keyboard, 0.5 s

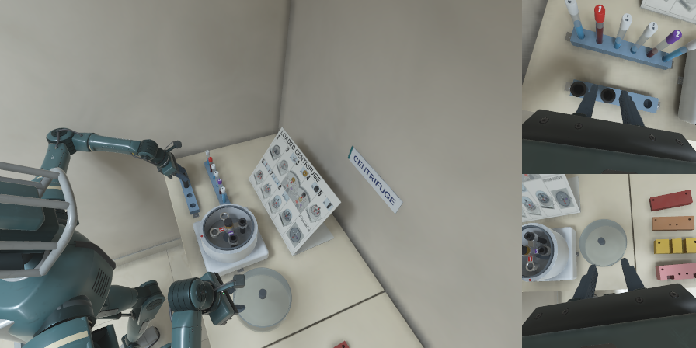R -40 800 275, 43 87 26, 52 0 -86, 43. L -295 953 839, 45 87 19, 40 0 -92, 39. Base. Camera 1050, 2 75 67, 100 -3 0

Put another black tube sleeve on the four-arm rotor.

L> f14 s1
